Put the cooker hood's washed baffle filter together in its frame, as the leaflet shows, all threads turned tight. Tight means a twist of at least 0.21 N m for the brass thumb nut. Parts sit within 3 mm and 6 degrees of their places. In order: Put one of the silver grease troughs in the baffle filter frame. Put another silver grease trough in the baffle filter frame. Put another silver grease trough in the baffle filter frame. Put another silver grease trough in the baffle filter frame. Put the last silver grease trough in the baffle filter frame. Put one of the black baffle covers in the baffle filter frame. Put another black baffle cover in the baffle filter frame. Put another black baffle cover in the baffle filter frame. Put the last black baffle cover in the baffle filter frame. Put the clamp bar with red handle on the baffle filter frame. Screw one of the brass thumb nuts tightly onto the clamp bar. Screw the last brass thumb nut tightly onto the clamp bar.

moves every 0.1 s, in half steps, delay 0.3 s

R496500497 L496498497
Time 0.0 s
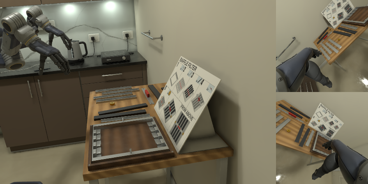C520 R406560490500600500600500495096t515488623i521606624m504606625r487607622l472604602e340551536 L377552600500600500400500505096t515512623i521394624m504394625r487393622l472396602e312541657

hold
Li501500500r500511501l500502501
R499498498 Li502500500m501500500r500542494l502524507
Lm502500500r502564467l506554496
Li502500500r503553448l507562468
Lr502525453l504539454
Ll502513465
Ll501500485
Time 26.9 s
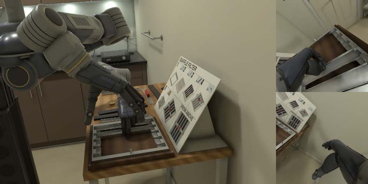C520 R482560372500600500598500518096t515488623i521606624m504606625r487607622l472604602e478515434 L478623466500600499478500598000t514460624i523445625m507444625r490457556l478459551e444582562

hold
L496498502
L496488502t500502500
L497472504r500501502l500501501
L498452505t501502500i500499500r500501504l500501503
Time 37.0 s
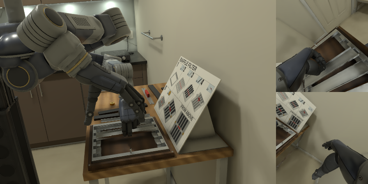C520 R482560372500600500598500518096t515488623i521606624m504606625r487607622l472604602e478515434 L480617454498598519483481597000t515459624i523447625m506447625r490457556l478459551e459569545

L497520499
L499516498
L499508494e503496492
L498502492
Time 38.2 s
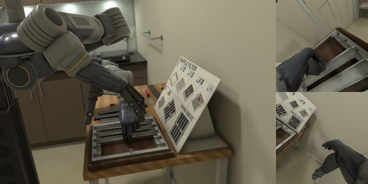C520 R482560372500600500598500518096t515488623i521606624m504606625r487607622l472604602e478515434 L480623454502600501485500599000t515459624i523447625m506447625r490457556l478459551e452578552

hold
hold
L498500501
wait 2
L496502502t501489496i499505498m500506497
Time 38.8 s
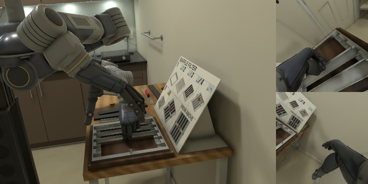C520 R482560372500600500598500518096t515488623i521606624m504606625r487607622l472604602e478515434 L480623454501600501485499599000t515459624i523447624m506447625r490457556l478459551e452578552

Lt500496499i499502499m500502499
Lt500501500i500499500m500499500
Lt500502500i500498500m500498500
Lt500503500i500497500m500497500
hold
Lt500503500i500499500
Li500501500
L498498501
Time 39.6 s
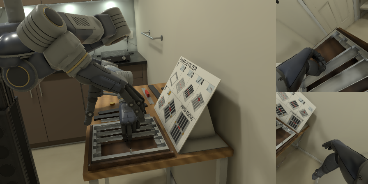C520 R482560372500600500598500518096t515488623i521606624m504606625r487607622l472604602e478515434 L480623454501600501485500599002t515461623i523443625m506444625r490457556l478459551e452578552

L498488501t500503501
L497474504m500499500r500500501
L496454506i500499501r500503503l501502503
L495442513i500498501m500499500r500502506l500502505e511470513
L491456537m500499500r500501504l500501504e497478535
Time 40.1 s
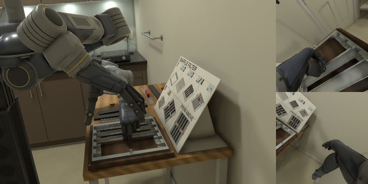C520 R482560372500600500598500518096t515488623i521606624m504606625r487607622l472604602e478515434 L480620454501600501485499599005t514464624i523444625m506443625r490457556l478459551e452577552

L486478564r500500506l500500502
L479492594i500499500r500499504l500499503
L474498617t501501500e434514589
L473498628r500500502e418514593
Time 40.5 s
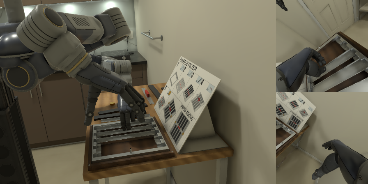C520 R482560372500600500598500518096t515488623i521606624m504606625r487607622l472604602e478515434 L478611462502600501485500599007t514464624i523443626m506442625r490460561l478460555e451573560

L472498631l500500501e408512586
L472500631501500502500e399508577
L472500631r500500501e396506565
L472500631501500502500l501501501e394504553
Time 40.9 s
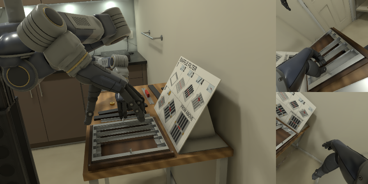C520 R482560372500600500598500518096t515488623i521606624m504606625r487607622l472604602e478515434 L473611489502600500485500599008t515465624i523442626m506442625r490459565l478460558e433577580

L473502633e396500543
L473500633501500502500e402496531
L474500632l500500501e410494521
L474500632e420490514
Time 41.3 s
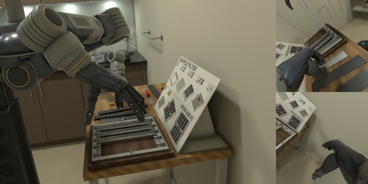C520 R482560372500600500598500518096t515488623i521606624m504606625r487607622l472604602e478515434 L468611518502600500485500599008t515465624i523442626m506442625r490459566l479461559e409578592

L473500633e430486511
L474500635501498502500e442484508
L475500634e457480507
L474498632e470478508
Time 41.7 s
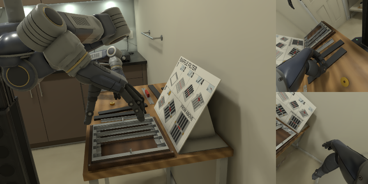C520 R482560372500600500598500518096t515488623i521606624m504606625r487607622l472604602e478515434 L462611547501600500484501599008t515465624i523442626m506442625r490459566l479461560e390577596

L473498633e479476508
L473500633e489472510
L474500630e502470513
L475498625e511468515
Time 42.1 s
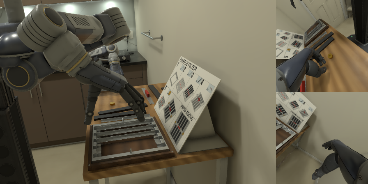C520 R482560372500600500598500518096t515488623i521606624m504606625r487607622l472604602e478515434 L456611580501600499483501599008t515465624i523442626m506442625r490459566l478461560e381572597

L477498615e520468515
L483502590503500501500e523474511
L488506563
L492522535
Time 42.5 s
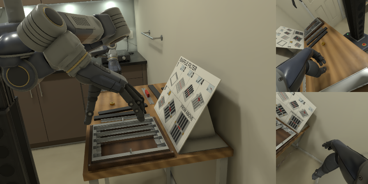C520 R482560372500600500598500518096t515488623i521606624m504606625r487607622l472604602e478515434 L451611604501600499483501599008t515465624i523442626m506442625r490459566l478461560e382566600

L497538512
L498536501
L499524498
L499510498
